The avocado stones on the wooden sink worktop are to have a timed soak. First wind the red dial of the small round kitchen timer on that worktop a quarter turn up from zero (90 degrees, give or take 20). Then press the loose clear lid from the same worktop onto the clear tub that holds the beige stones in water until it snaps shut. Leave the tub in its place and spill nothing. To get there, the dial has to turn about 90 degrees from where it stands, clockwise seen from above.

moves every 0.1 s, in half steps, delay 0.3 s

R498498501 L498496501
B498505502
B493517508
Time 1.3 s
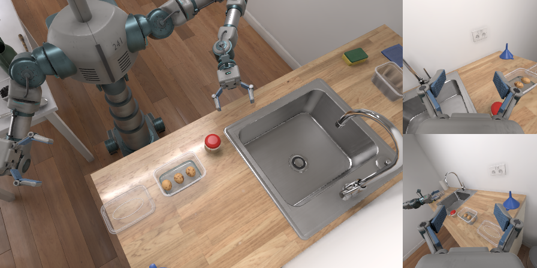C563 R404661313598507481480533408096e331732342 L528682369513508401404527489096e534662501

L502498507 B487531514
B483539517
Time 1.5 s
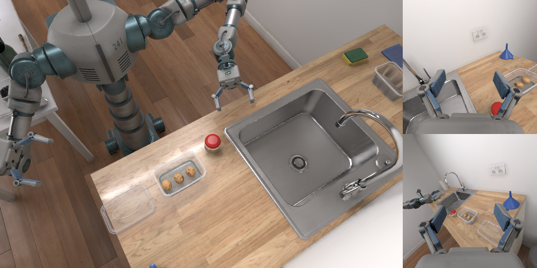C563 R404661313598507481480533408096e331732342 L528682369513508401404526489096e534662501

B482540517
B486532514
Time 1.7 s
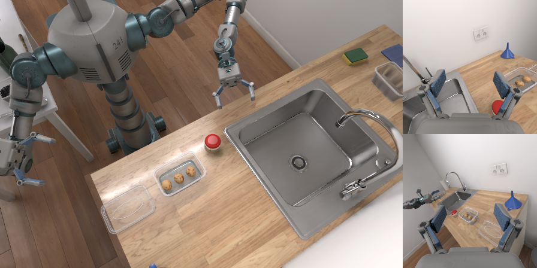C563 R406662315598507483482534408096e334732343 L530682373515508401405527488096e535662505

B493516508
hold
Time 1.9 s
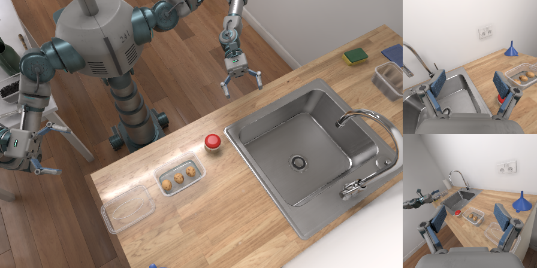C563 R420661327599507486485533407096e347731351 L541682389518508402405527484096e540662521

hold
hold
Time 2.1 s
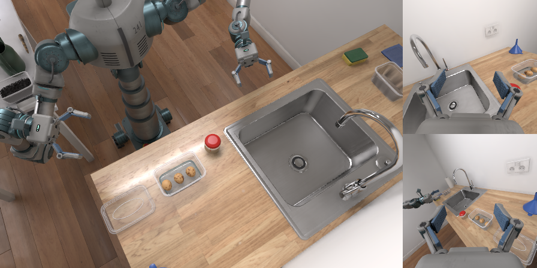C563 R428660334599508487485532406096e351732355 L549683398520507402405525483096e543662526

hold
hold
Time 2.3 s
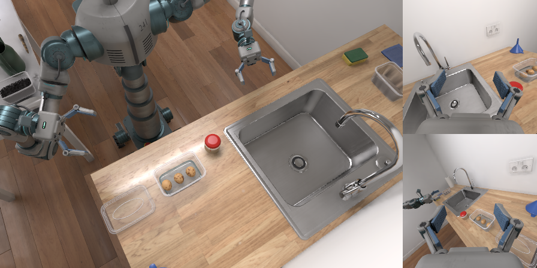C563 R428660333599508487485532406096e351732355 L548683397519507402405526483096e543662526

hold
hold
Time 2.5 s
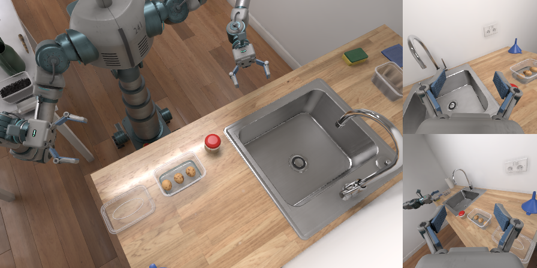C563 R422662329599507487486534407096e350733355 L543682393519508402405527483096e543662525

hold
hold
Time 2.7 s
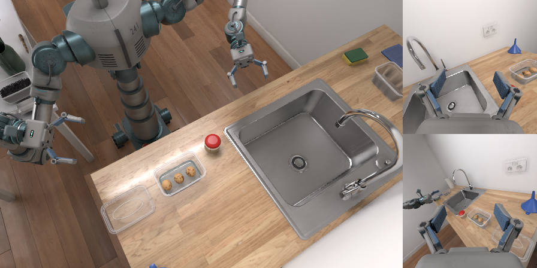C563 R422661329599507488486533407096e350732354 L543682393519508402405527483096e542662525

R520510510498498506481 L508480500499496502460 B500500500
R545526518494496513500 L524466496499492502460
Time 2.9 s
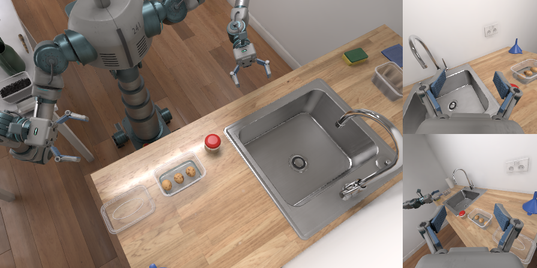C563 R424661330599508488486533407096e350732354 L545682394520508402405526483096e542662526

R571542527492494521500 L550468493498484506460
R592552537490494528500e529486477 L570478492497478510461
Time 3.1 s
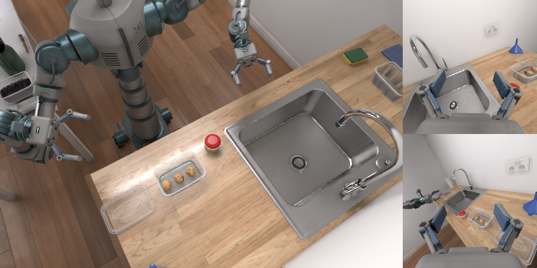C563 R427662332599510488486532406095e351732354 L547681394521507402405526482096e543662526

R601556540488492530500e545482471 L581502491499476510500
R606558543488490530500e558482470 L585524492501474513500
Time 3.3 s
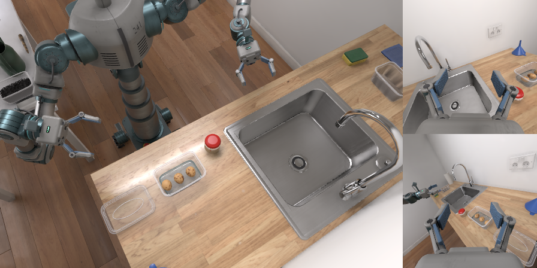C563 R432665333598514489485529406077e352731353 L550678394524508403406525479082e542661526

R606560543490488530500e570480471 L587530492502472515500
R606560543490488530500e581480476 L588528490505472520500
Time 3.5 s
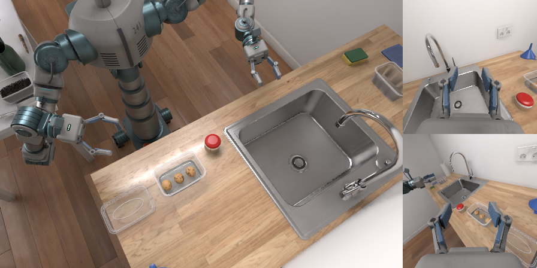C563 R446673338596527492485522404077e357729349 L561678392534509406407520468050e545662523

R606560543490488530500e590480483 L584528487510474523500
R604562545490486530500e594482488 L578532486515476529500
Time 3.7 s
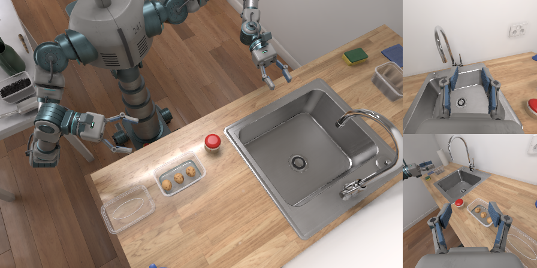C563 R458680343592538494487517402077e365727346 L571681391543512410410515459050e547667520

R602564544490484530500e595482494 L563536482518482532500e525588438
R599566541490486530500e595482503 L542534476520490532500
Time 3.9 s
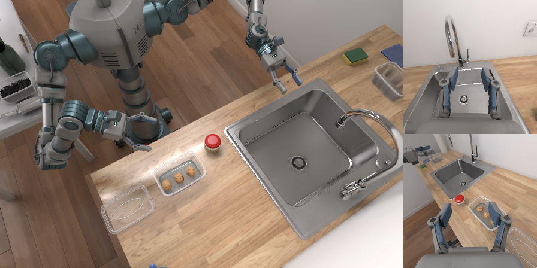C563 R470687347588548497490512401077e374724344 L581685389550519416413509451050e550674515

R597568539492484529500 L520526470520498532500
R595572540493484527500 L503520468518502532500
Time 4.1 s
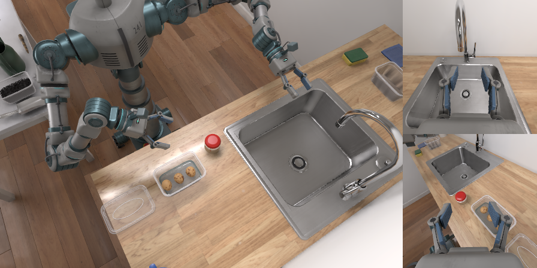C563 R481695352582558500495507400077e385723343 L589689387553531421417502445050e553683510

R586568536494486523500 L490516468517508529500
R572560532495488519500 L483514471514510525500
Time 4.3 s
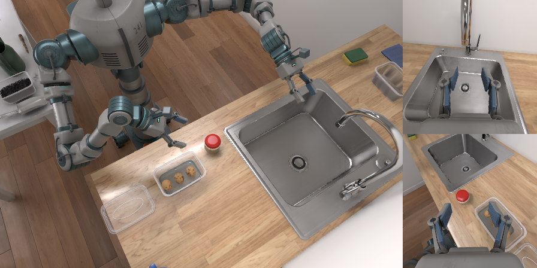C563 R492702356574567502500503400077e394720344 L592693384549544424417496444050e555689502

R553544525 L481510478508508517500
R535528516 L483506485506506510500
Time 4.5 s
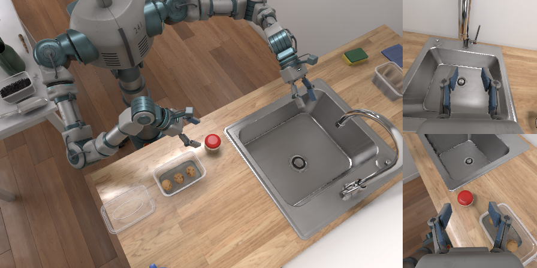C563 R500709359569572504504501400077e399720345 L592695381543551426417491445050e556691498

R516514509 L489500495503504505500
L494496498
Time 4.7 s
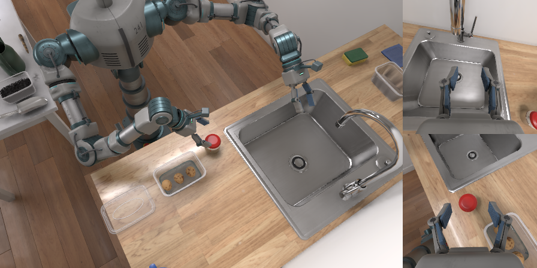C563 R508715362564577505508500400077e406718347 L590697378536558427416486448050e557693492

R496496501500500500500 L498496501
R496496501
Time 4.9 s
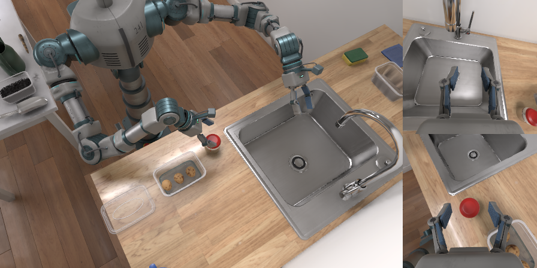C563 R512718364564577505508500400077e410719349 L589698377532561427415484449050e557694489

hold
hold
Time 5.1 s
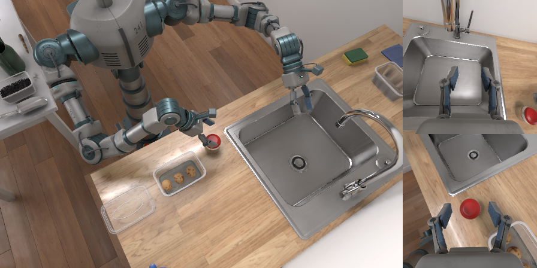C563 R512718364564577505508500400077e410719349 L589698376532561427415484450050e557694489

R496494501 L496494501
R495494503 L493492502
hold
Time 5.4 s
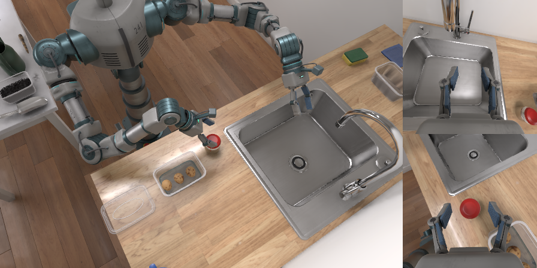C563 R512718364564577505508500400077e410719349 L589698377532561427415484449050e557694489

hold
hold
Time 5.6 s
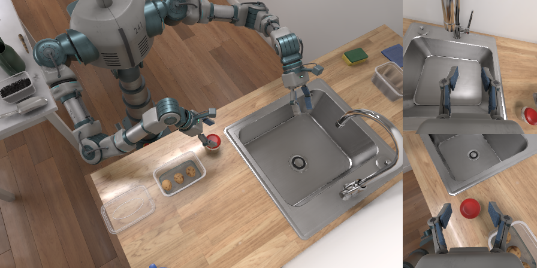C563 R511718364564577505508500400077e410719349 L588697377532561427415484449050e557694489

hold
R498496501e491472479
Re482446460
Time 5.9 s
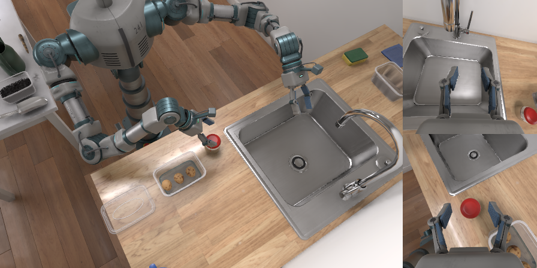C563 R511718364564577505508500400077e410719349 L588697377532561427415484449050e557694489

R496494499e478434457
Re481432462
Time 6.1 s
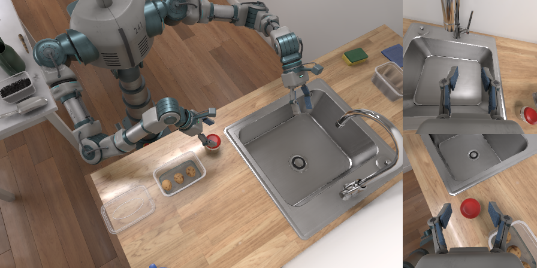C563 R512718364564577505508500400077e409716348 L588697377532561427415484449050e557694489

Re483428464
Re490444477
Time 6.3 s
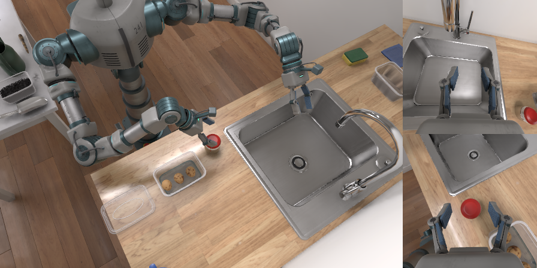C563 R512718364564577505508500400077e406710343 L588697377532561427415484449050e557694489

hold
hold
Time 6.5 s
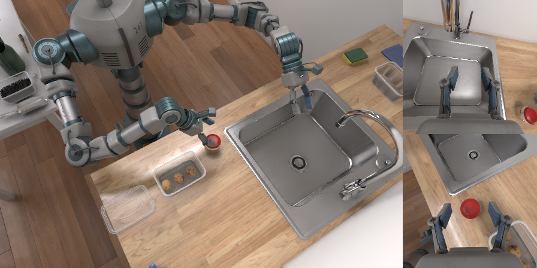C563 R511718364564577505508500400077e405706341 L588697377532561427415484449050e557693489

hold
R498498501
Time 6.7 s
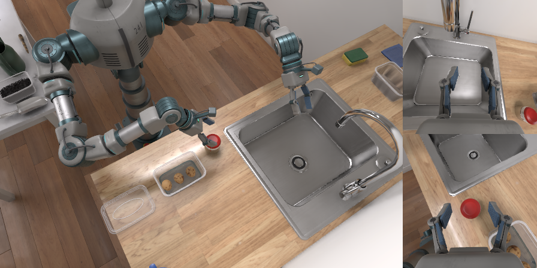C563 R511718364564577505508500400077e403699338 L588697377532561427415484449050e557694489

R500510500
R502524501
R504536501
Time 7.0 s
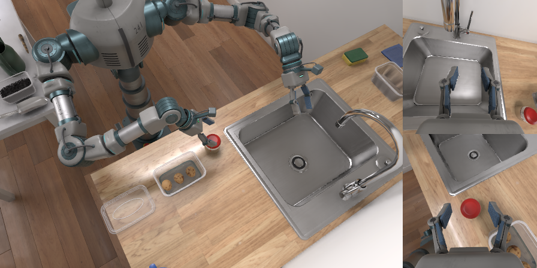C563 R511718364564577505508500400077e403698337 L588697377532561427415484449050e557694489

R504544501
R502542501
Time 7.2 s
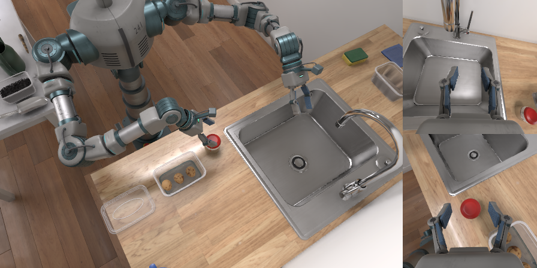C563 R512719364564577505508500400077e403699338 L588697377532561427415484449050e557694489

R498534499
R498522501
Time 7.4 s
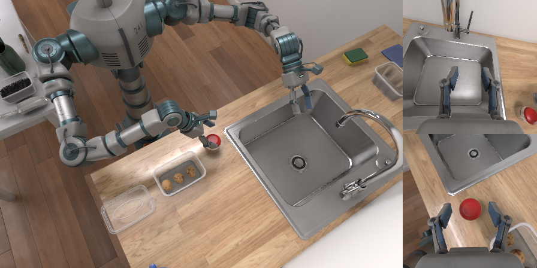C563 R512723364564577505508500400077e403701338 L588697377532561427415484449050e557694489

R496512501
R496504501
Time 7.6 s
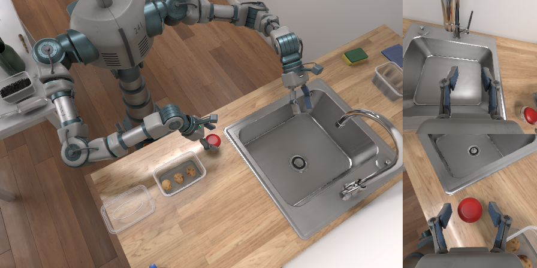C563 R513728364564577505508500400077e403704339 L588697377532561427415484449050e557694489

R498500501
hold
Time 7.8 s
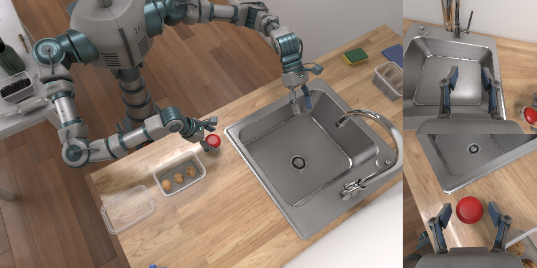C563 R513731364564577505508500400077e403706340 L588697377532561427415484449050e557694489

hold
R496496501499498498468
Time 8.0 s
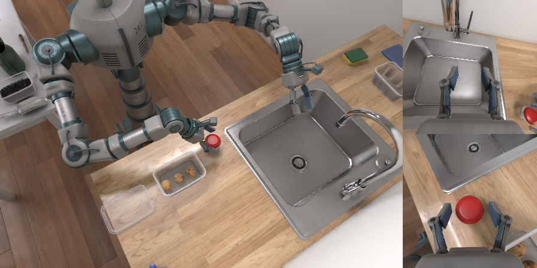C563 R513732364564577505508500400077e402706340 L588697377532561427415484449050e557694489

hold
R498496499500500500500
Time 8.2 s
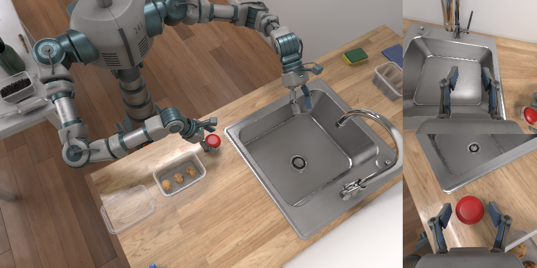C563 R513732364564577505508500400077e402706340 L588697377532561427415484449050e557694489

hold
R498496501
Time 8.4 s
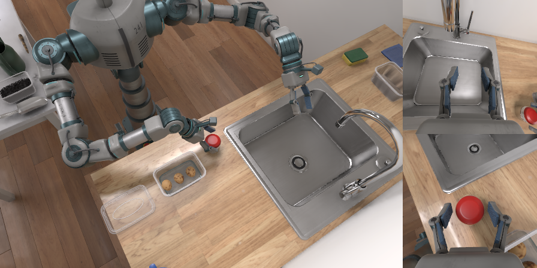C563 R513732364564576505509500400069e402706340 L588697377532561427415484449050e557694489

hold
R496498501
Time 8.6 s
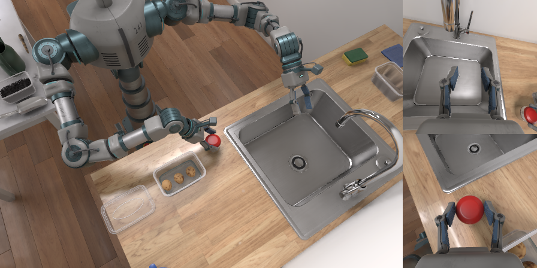C563 R513732364564577505509500400061e402706340 L588697377532561427415484449050e557694489

R496510501
R498520501
R498530501
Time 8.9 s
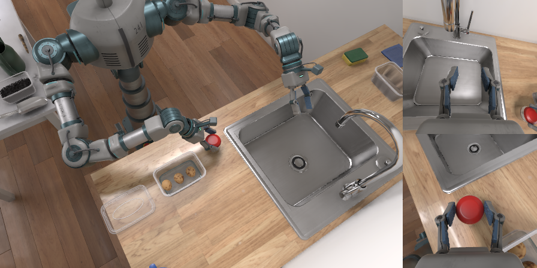C563 R513732364564577505509500400061e402706340 L588697377532561427415484449050e557694489

R498536499501502502500
R498538499501508504500
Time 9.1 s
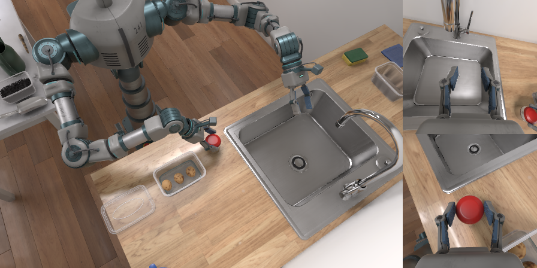C563 R513732364565576505509499400061e402707340 L588697377532561427415484449050e557694489

R498538499500518506500
R498538499502526509500
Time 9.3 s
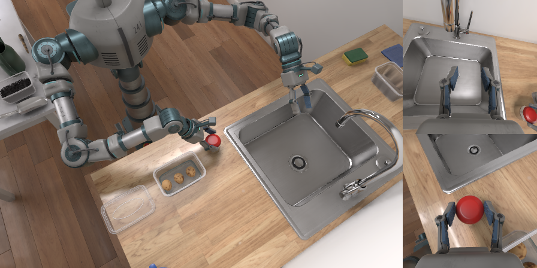C563 R513732364566575505509499400061e402707340 L588697377532561427415484449050e557694489

R498538499504534509500
R498538499504538507500
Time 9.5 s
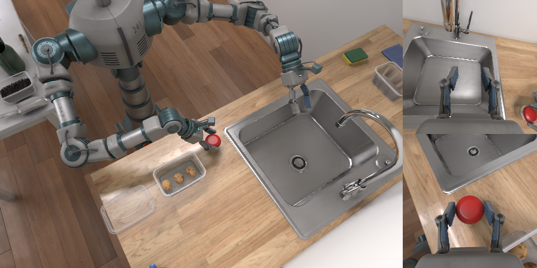C563 R513732364567574502505499400061e402708340 L588697377532561427415484449050e557694489

R498538499505538505500e524518517
R498538499505538505500
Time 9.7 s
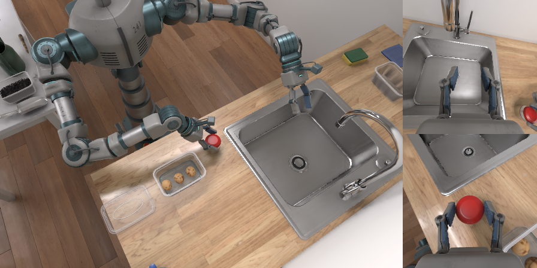C563 R513732364567574495494499400061e403709341 L588697377532561427415484449050e557694489

R498536499504538507500
R498536499504538507500
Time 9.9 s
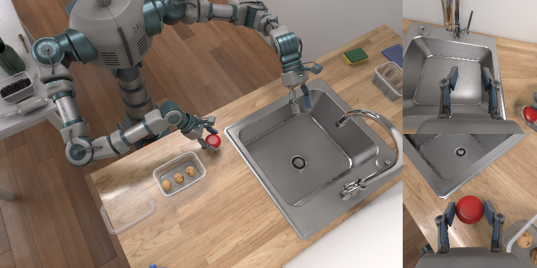C563 R513732364566574488484499401061e405710342 L588697377532561427415484449050e557694489

R496536499505540505500
R496536499505538505500
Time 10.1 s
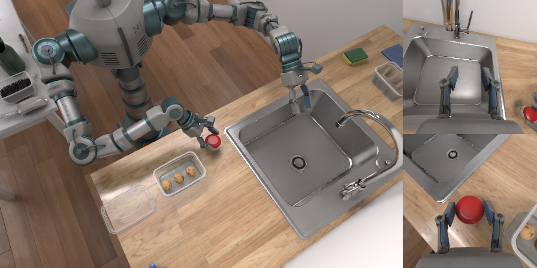C563 R513733364564574480470500405061e407710343 L588697377532561427415484449050e557694489

R496536499507538506500e534502521
R496536499507538506500e537486516
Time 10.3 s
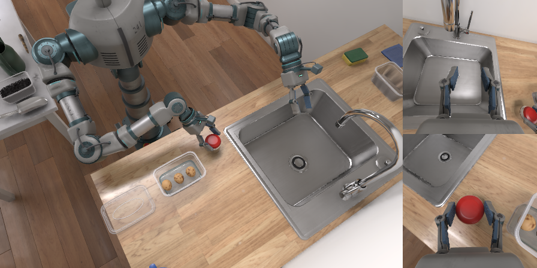C563 R513733364561574471457500410061e410711345 L588697377532561427415484449050e557694489

R496536499507538506500e537482516
R496536499505538505500e538484519
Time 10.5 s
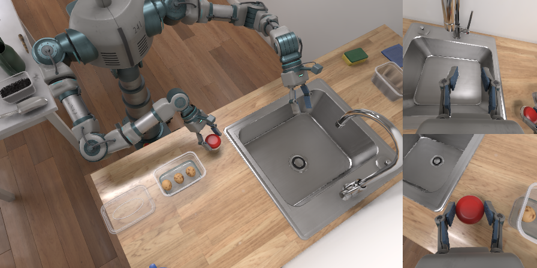C563 R513733364556574463445500416061e414712348 L588697377532561427415484449050e557694489

R496534499505538505500e537482518
R496534499507538506500e538482521
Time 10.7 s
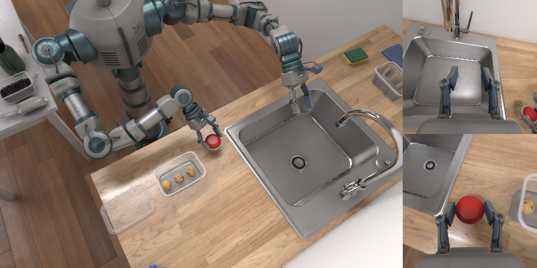C563 R513733364551574456434501425061e418709349 L588697377532561427415484449050e557694489

R496532499507538504500e537484523
R496532501505538503500e537484524
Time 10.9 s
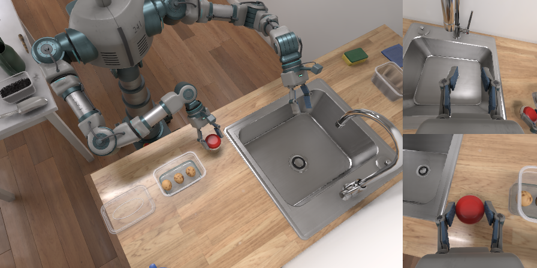C563 R513733364544574450424501435061e422706350 L588697377532561427415484449050e557694489

R496532501505538503500e534484526
R494532500505538503500e534486528
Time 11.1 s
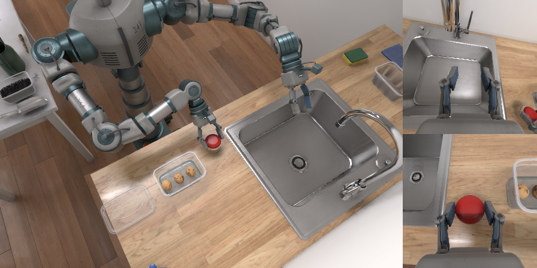C563 R513733364536575444416501446061e426703352 L588697377532561427415484449050e557694489

R494530500506538502500e533488530
R494530500508538502500e531488529
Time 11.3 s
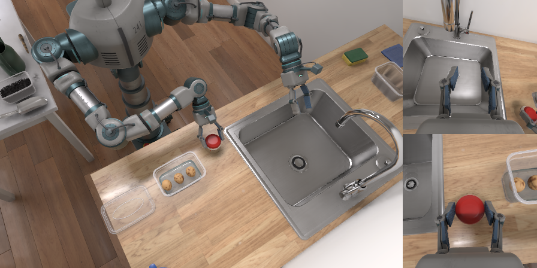C563 R513733364526575439408501462061e432698355 L588697377532561427415484449050e557694489

R494528500508536502500e533490532
R494528500506532502500e528490528
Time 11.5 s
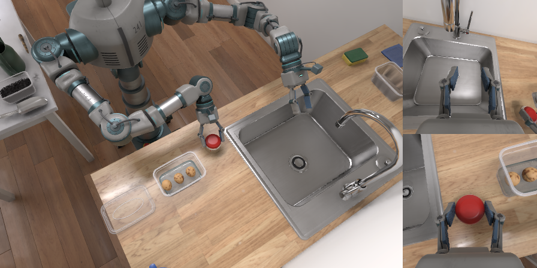C563 R513734364520575436404501472061e434696357 L588697377532561427415484449050e557694489

R494526500506526502500e521486522
R494514500e512480509
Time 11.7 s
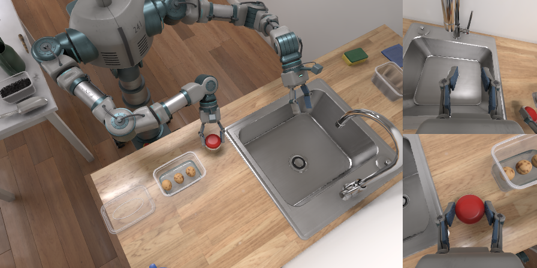C563 R513734364511575435401501485061e437694359 L588697377532561427415484449050e557694489

R494504500e508476502
R494502500504502501500
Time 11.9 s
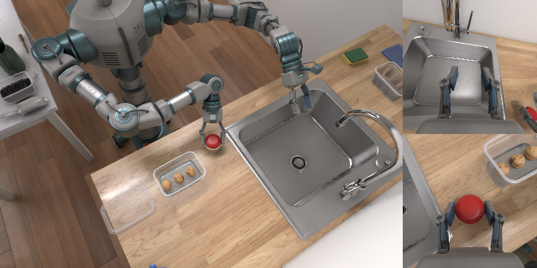C563 R513734364503575434400501497061e440691362 L588697377532561427415484449050e557694489

hold
hold
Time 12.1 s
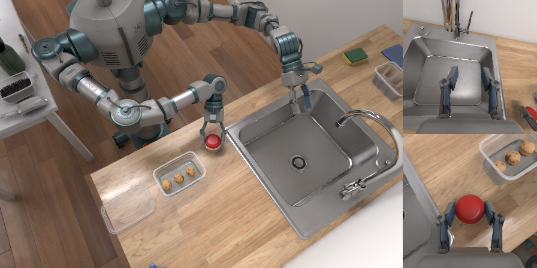C563 R513734364499576434400502503061e442688363 L588697377532561427415484449050e557694489

hold
R496496501500500500500
